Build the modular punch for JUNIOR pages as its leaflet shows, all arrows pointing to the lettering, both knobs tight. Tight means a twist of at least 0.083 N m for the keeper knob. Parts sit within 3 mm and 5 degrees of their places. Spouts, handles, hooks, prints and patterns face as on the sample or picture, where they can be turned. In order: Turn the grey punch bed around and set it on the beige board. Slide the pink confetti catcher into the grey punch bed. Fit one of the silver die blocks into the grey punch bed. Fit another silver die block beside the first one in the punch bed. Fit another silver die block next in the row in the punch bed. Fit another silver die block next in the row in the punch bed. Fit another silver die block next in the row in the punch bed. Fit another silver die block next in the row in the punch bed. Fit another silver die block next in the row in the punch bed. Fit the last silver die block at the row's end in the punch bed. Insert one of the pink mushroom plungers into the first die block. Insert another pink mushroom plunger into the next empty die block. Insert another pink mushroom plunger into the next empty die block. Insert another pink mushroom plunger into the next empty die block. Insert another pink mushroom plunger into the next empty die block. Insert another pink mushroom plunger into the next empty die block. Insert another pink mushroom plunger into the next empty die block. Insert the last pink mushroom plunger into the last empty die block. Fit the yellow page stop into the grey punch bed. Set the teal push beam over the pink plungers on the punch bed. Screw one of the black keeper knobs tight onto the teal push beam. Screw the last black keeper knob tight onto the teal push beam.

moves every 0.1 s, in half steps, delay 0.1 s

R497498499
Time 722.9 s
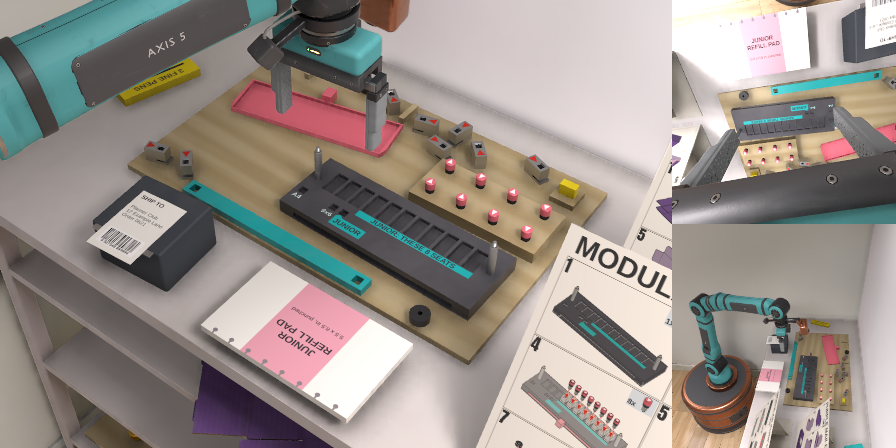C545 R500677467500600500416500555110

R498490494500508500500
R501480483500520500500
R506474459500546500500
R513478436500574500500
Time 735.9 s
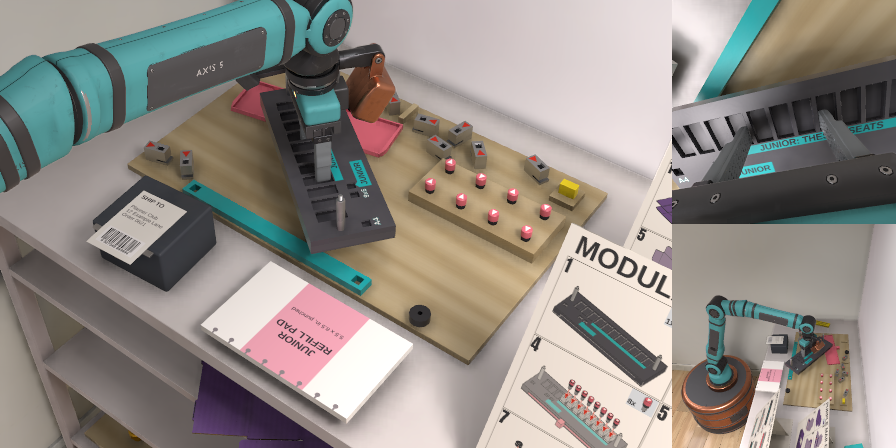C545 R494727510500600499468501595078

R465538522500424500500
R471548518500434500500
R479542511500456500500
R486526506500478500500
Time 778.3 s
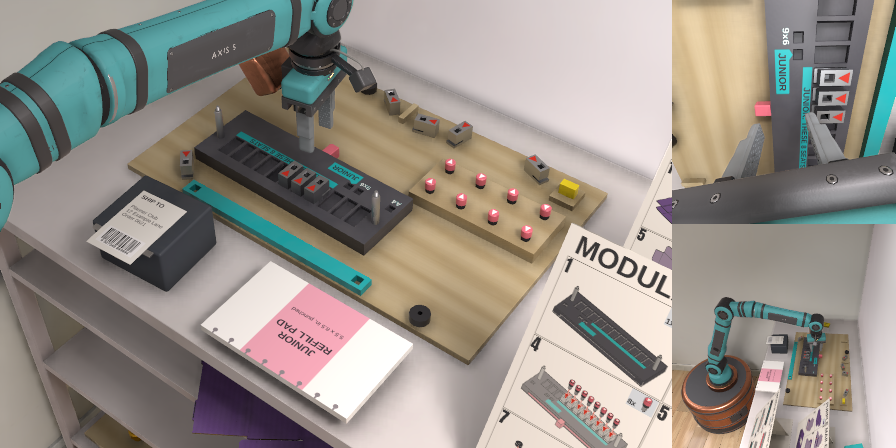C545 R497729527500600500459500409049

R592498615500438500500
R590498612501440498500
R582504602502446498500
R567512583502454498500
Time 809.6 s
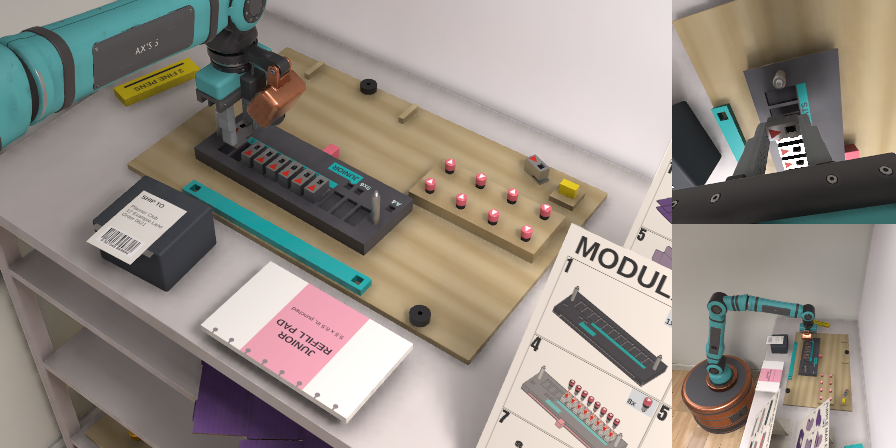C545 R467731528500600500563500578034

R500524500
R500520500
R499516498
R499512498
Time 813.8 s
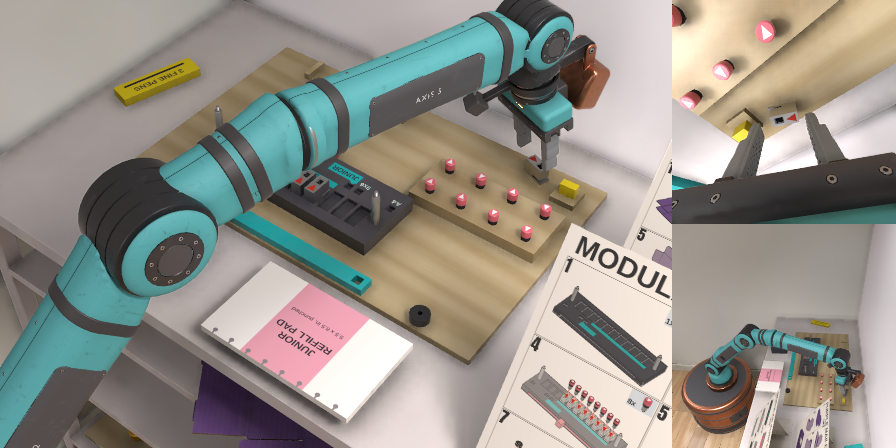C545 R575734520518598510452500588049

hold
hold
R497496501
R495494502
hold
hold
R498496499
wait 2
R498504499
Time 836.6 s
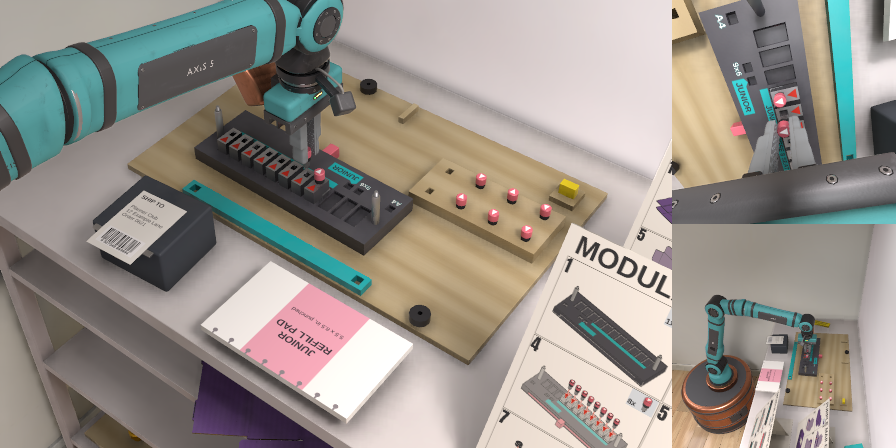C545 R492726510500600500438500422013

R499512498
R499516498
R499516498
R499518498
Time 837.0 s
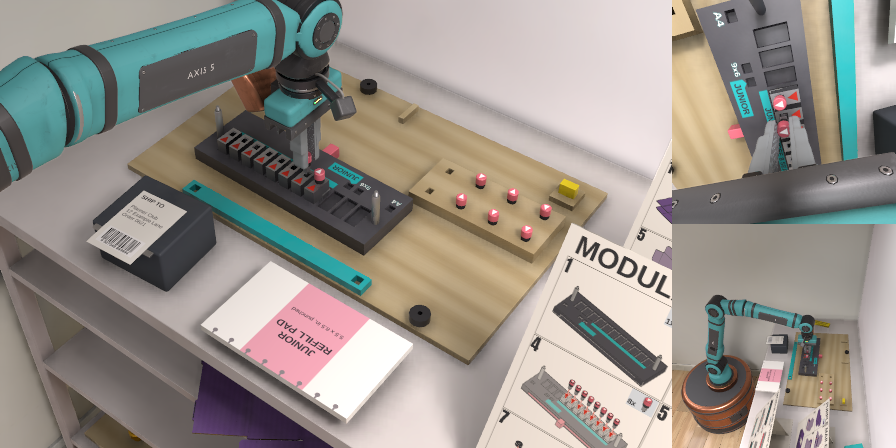C545 R492729510500600500439500421013

R499516498
R497516500
R497512500
R498508501
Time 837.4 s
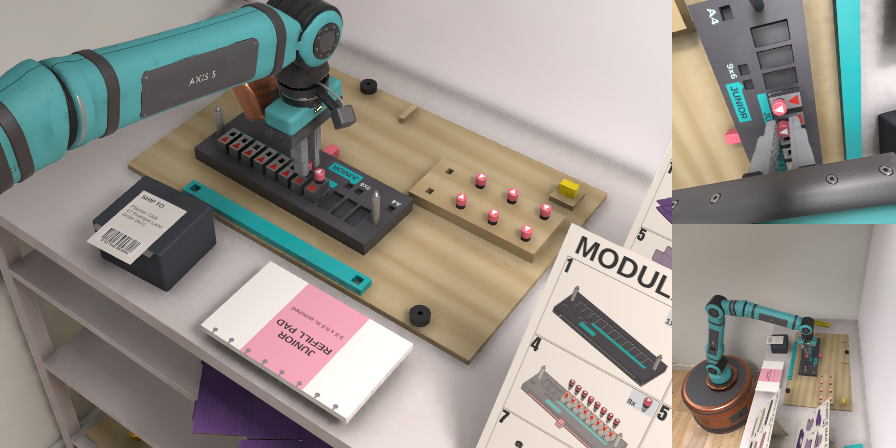C545 R492732510500600500439500421013

R500504500
hold
R499500498
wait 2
R499500498500500500513
hold
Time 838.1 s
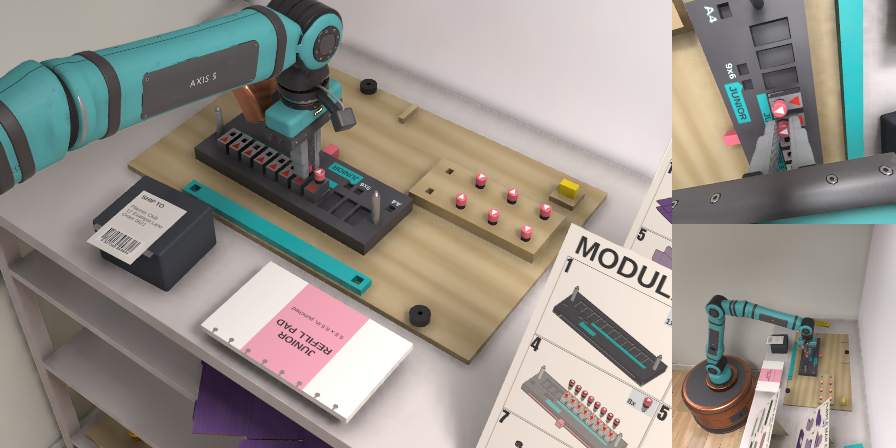C545 R492733510500600500439500421013

hold
hold
R499494498
R497486500
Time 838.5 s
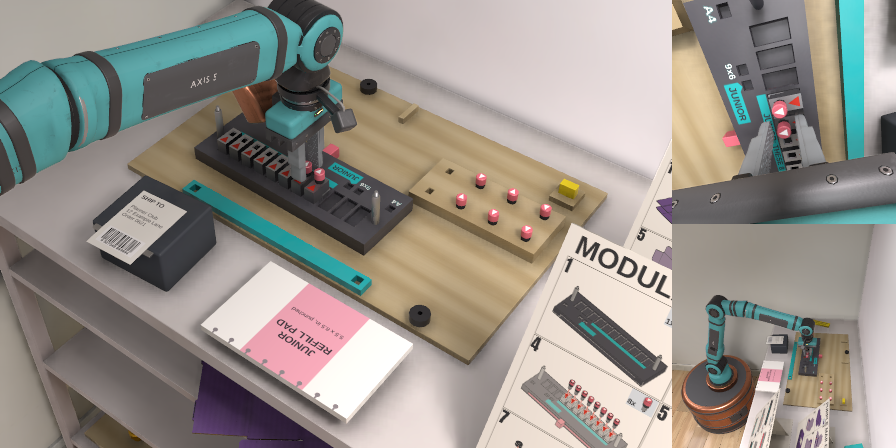C545 R492733510500600500439500421026

R497476500
R497464500
R505460496
R516460495500498500500
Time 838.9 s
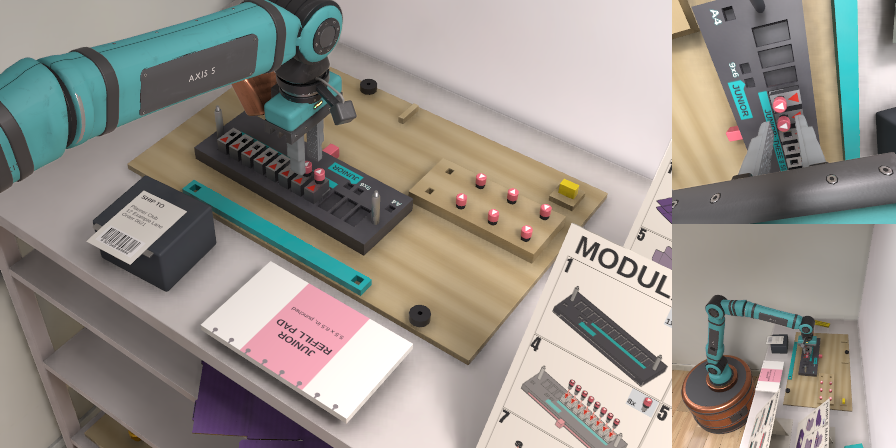C545 R492729510500600500439500421026

R537470492500496500503
R561484488500494500500
R591494481500492500500
R615498474500490500500
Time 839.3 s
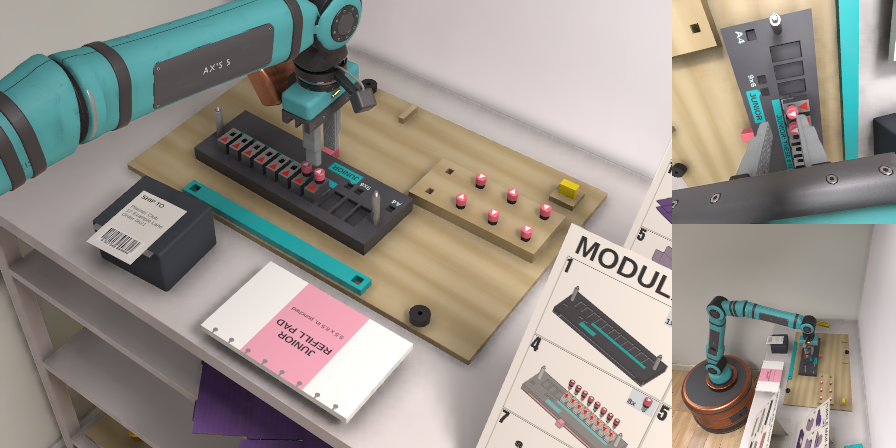C545 R497724509500600500441500420029

R629498471500488500500
R636498471500488500500
R635500472499488498500
R629504472499488498500
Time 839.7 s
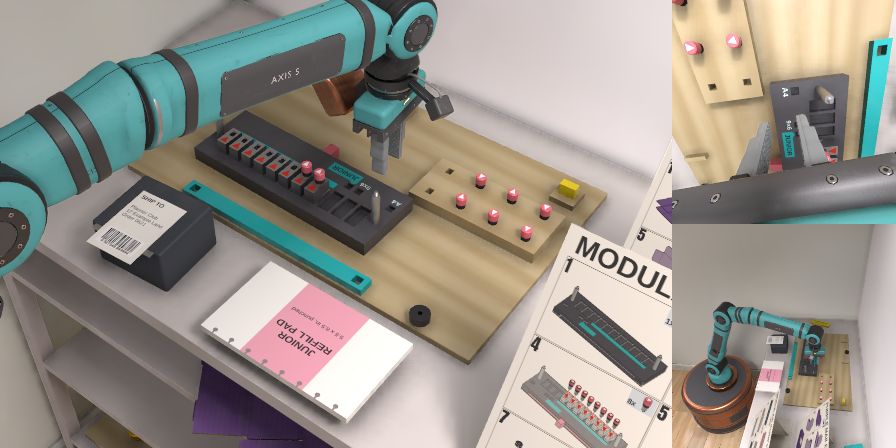C545 R520724505499600500446500416029

R612516476499490498500
R591530481501492497500
R561538486501494497500
R535532492
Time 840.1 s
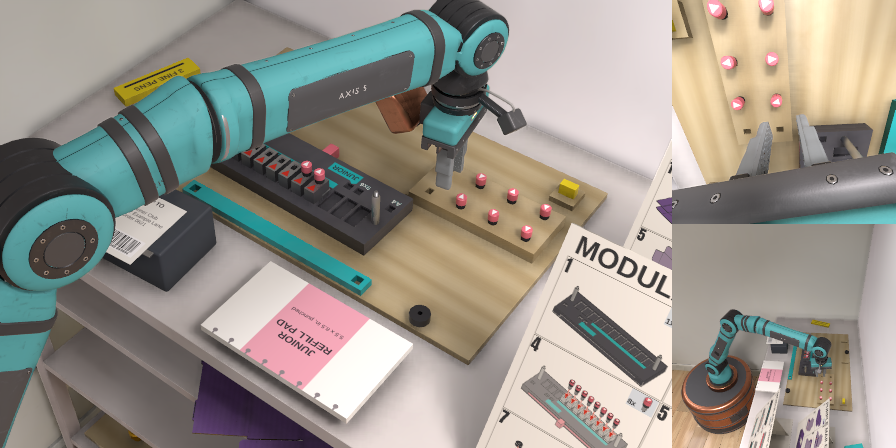C545 R541728501500600500452499412029

R513520495
hold
R497500499500500500500
hold
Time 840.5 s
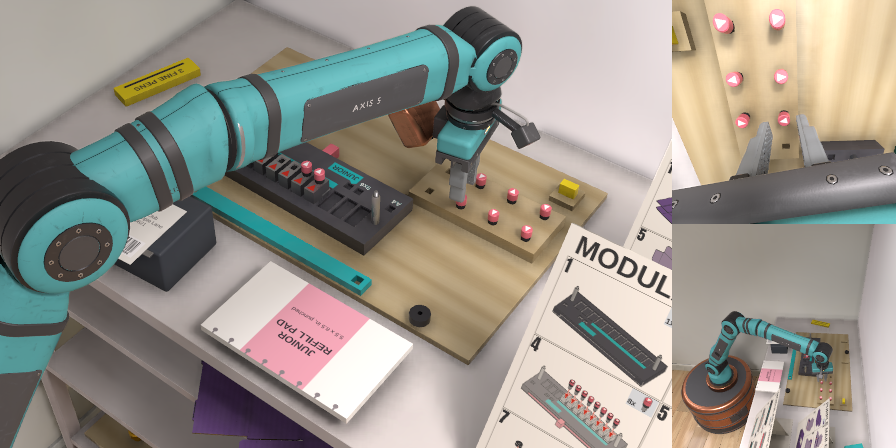C545 R546733500500600500453500412029

hold
R498502501
R498506501
R497514499
R497518499500498500500
R497520499
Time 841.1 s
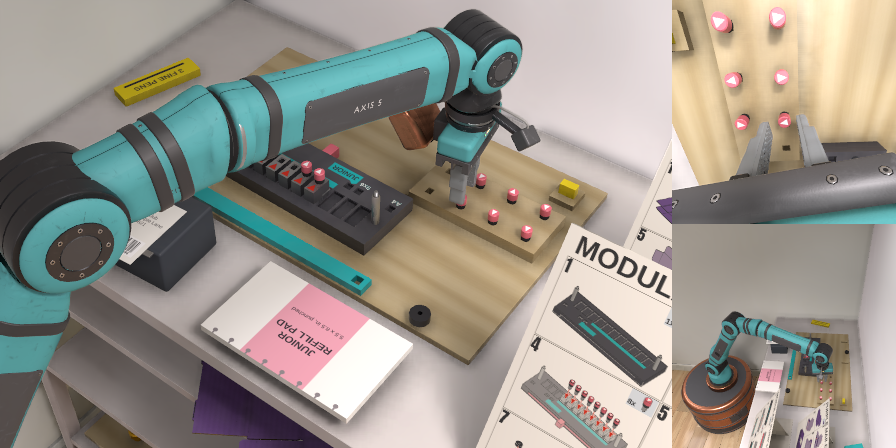C545 R546734500500600500453500412029

R497518499
R497514499
R497508499
hold
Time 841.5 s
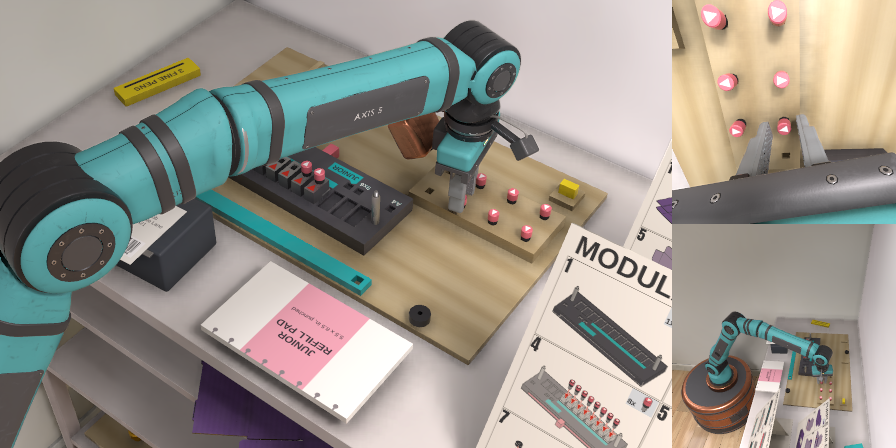C545 R546738500500600500454500411029

R497498499500500500479
hold
hold
hold
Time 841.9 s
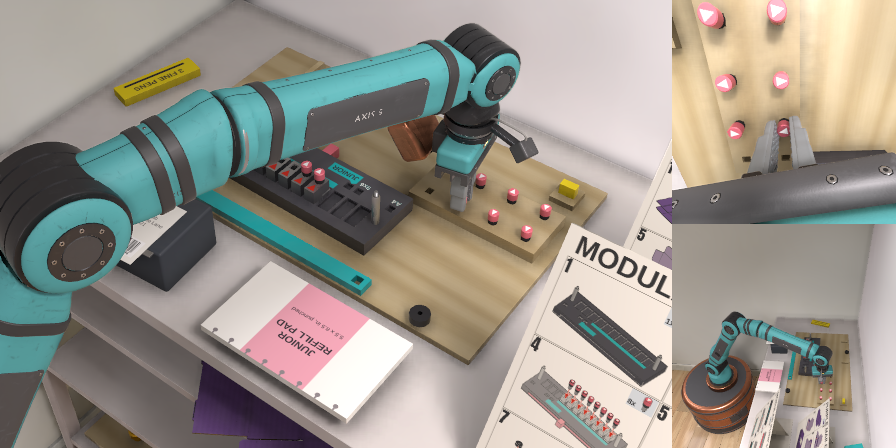C545 R546739500500600500454500411014

R500496500500504500500
R500496500500520500495
R497494499500534500500
R497494499501532497500
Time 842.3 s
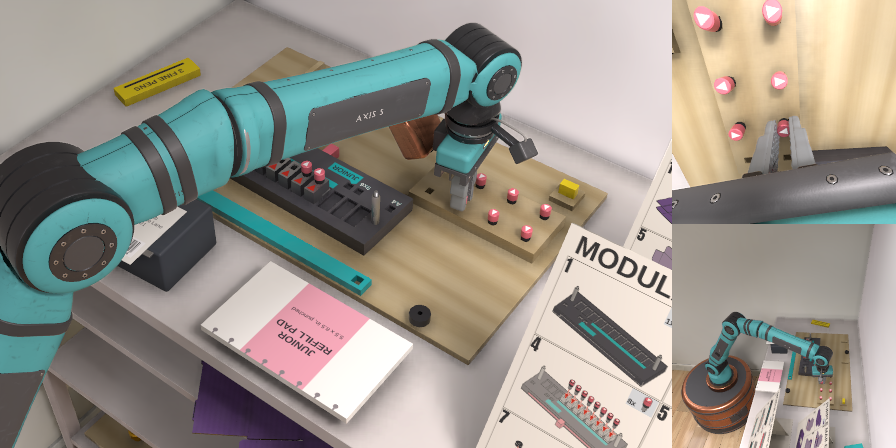C545 R546739500499600500448499415013

R497490499
R497484500
R497476500500500500500
R497466500
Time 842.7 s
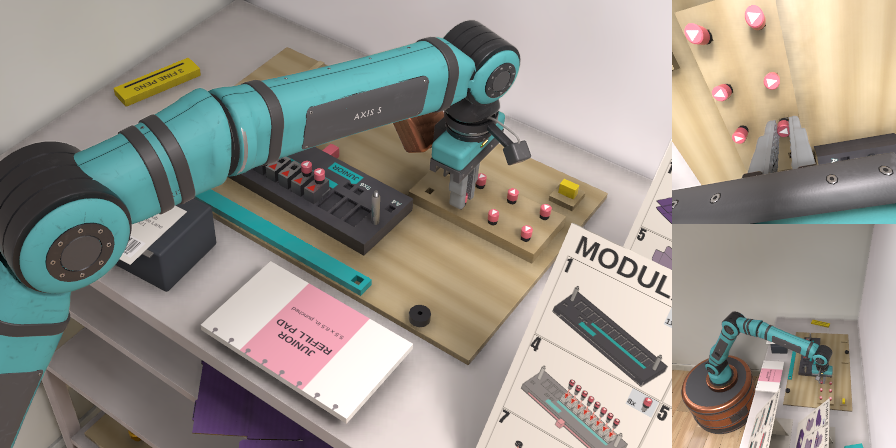C545 R546737500500600500439500421013

R496454501
R487434503
R474420505
R446430511
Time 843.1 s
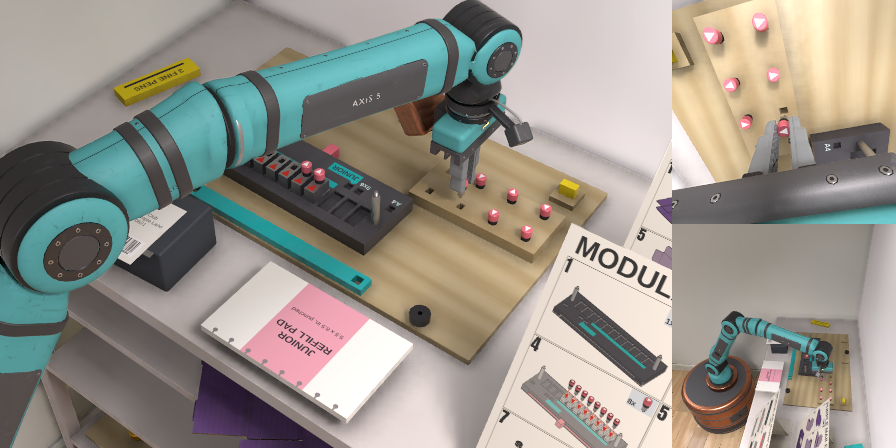C545 R545728500500600500439500421013

R421452518500502500500
R391476526
R372488531
R363494533
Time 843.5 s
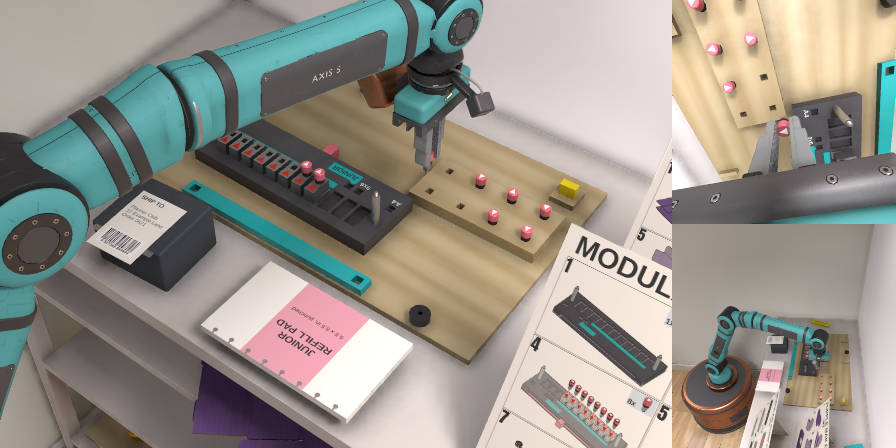C545 R530721504500600500438500421013

R359496534500502500500
R359498534
R362498532
R377498529501502502500
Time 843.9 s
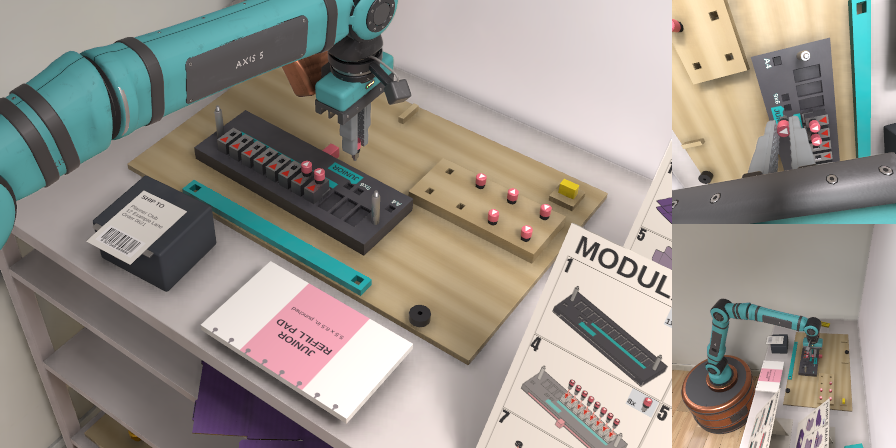C545 R506721510501600499438500422013

R399500524
R428510516
R455520511
R478524505
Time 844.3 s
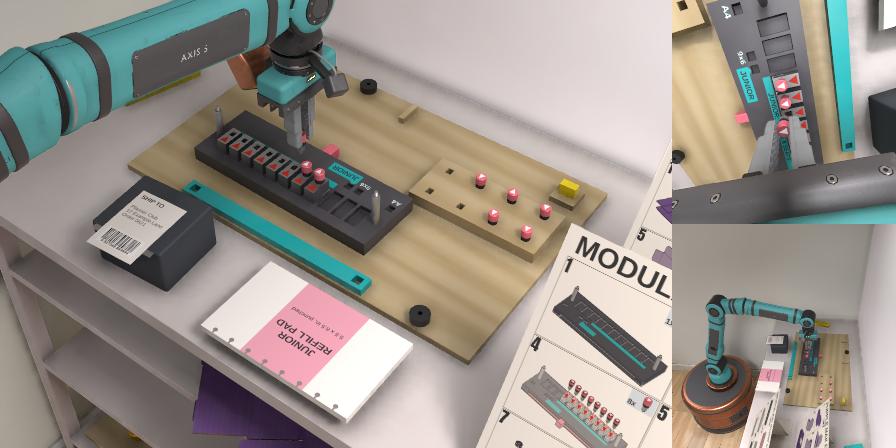C545 R489722514501600500437500422013

R488522502
R496512498
hold
hold
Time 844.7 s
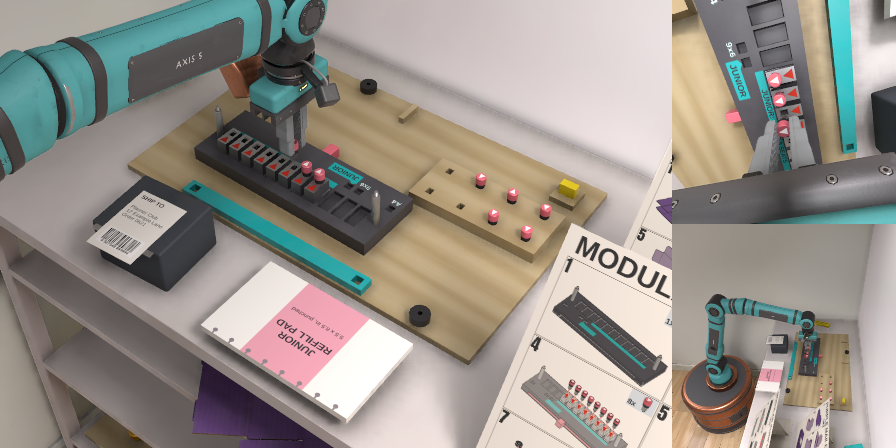C545 R487726514500600500437500422013

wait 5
R500496500
hold
hold
R499498498
hold
R497500497
R497504497
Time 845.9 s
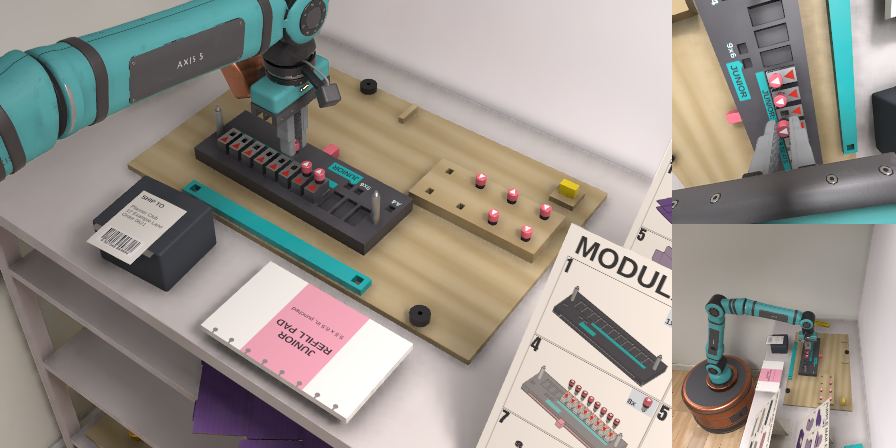C545 R487726514500600500437500422013

R496510498500498500500
R497514500
R497518500
R499518498
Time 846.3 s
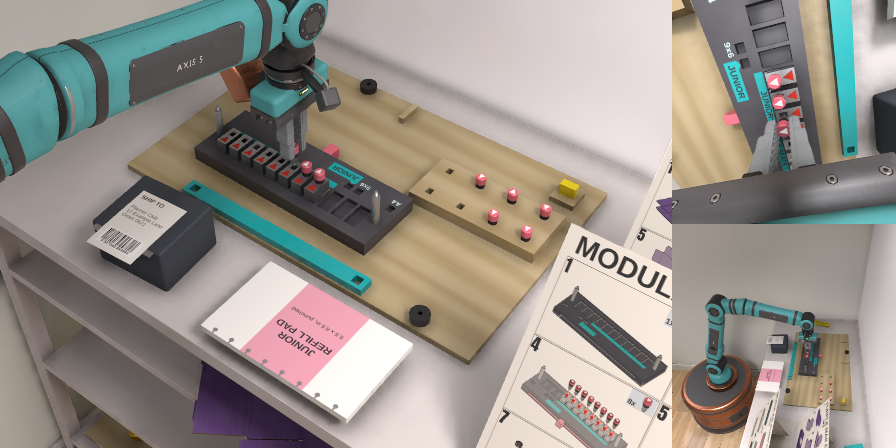C545 R487728514500600500438500422013

R499518498
R499516498
R499514498
R499510498
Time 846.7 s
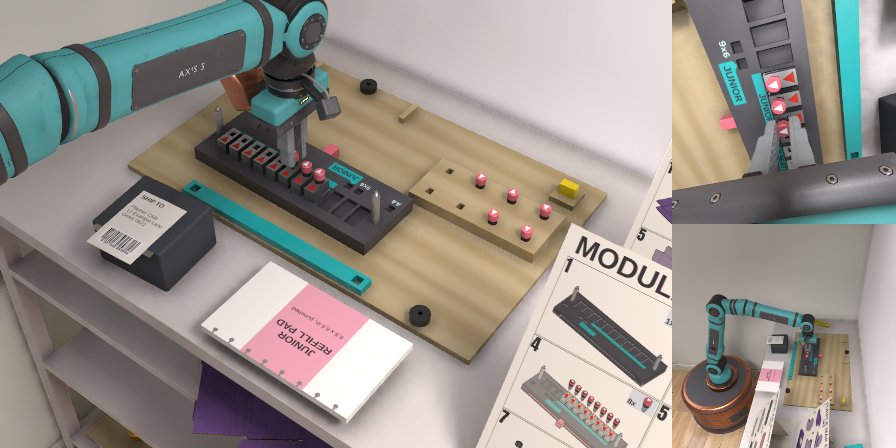C545 R487731514500600500438500422013

R499506498
hold
hold
R499500498500500500513
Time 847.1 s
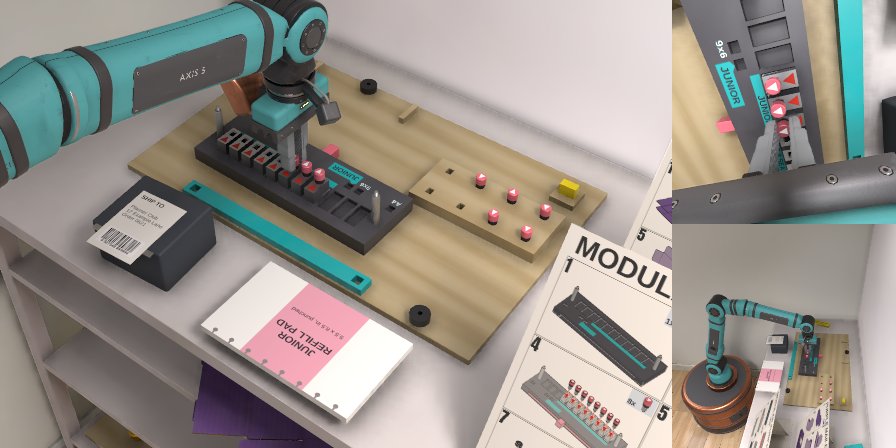C545 R487733514500600500438500422013

hold
hold
hold
R497492500
R497486500
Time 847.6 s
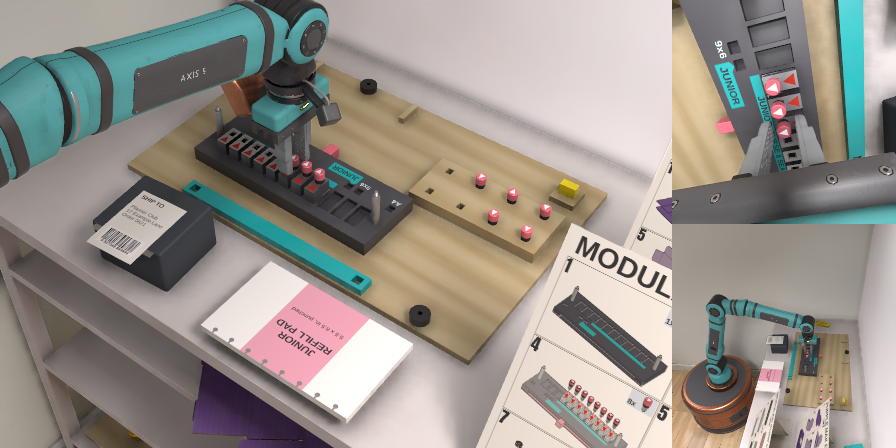C545 R487733514500600500438500422026

R497476500
R499464498
R506458498
R519460495
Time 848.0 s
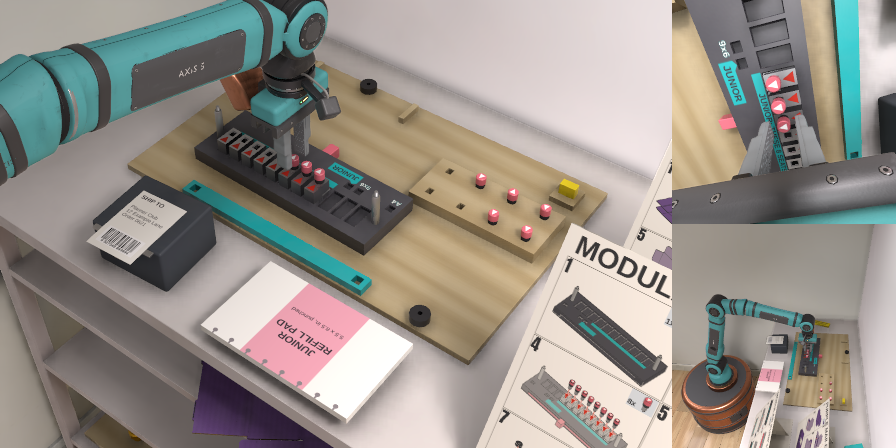C545 R487731514500600500438500422026

R545472492500498500503
R577486488
R609494483500496500500
R634498477500496500500
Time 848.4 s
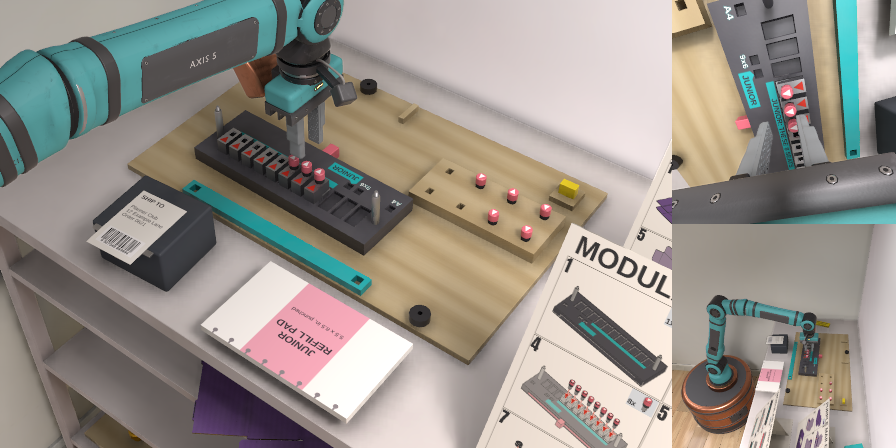C545 R494724513500600500439500421029

R646498473499494498500
R652498472499494498500
R652498474
R652498474500496500500
